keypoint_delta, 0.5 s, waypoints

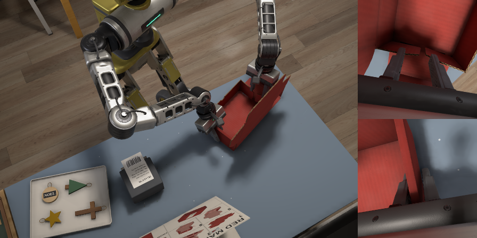R 110 1210 569, 36 88 -30, -67 2 -74, 18. L 268 1154 733, -2 98 -18, -76 10 65, 43. Base. Camera 1235, -3 88 47, 100 4 0

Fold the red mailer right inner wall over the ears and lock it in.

R499505500493499491507499505 L500505500500500502500501502 B500500500
